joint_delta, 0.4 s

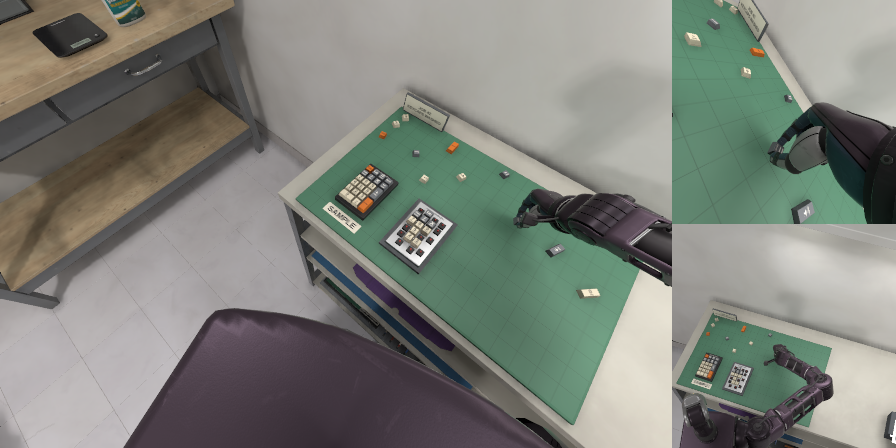R joints 79 54 -108 97 43 -39 61, 541 -218 51, 0 0 -100, 99 17 0, 5, tips 13 27 104, 13 50 105, 5 37 56, -8 35 50, -18 34 45. Torso joints 735. Base. Camera 109 24 587, 42 20 -89, 42 -91 0

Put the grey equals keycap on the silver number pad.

R598433373540698651170495t501506498i501495499m500500500r500500500l500500500 B500500500
